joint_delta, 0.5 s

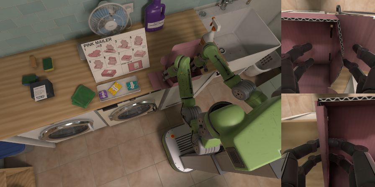R joints -16 -13 81 37 43 -125 -29, 518 -74 929, 8 0 -100, 2 100 0, 4, tips 19 -14 142, 18 6 140, -18 6 142, -18 -14 142. L joints -10 -22 77 59 44 -131 -34, 510 138 952, 18 2 -98, 0 100 2, 81, tips 19 57 145, 18 -40 147, -18 -39 147, -18 39 147. Torso joints 746. Base. Camera 64 549 2021, 34 -14 -93, -34 -94 2

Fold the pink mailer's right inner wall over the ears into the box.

R502507473525510487506496t500509496i500479485m500479487r500515495 L519560592370637344589489t500487501i500498500m500496500r500504500 T501 B500500500
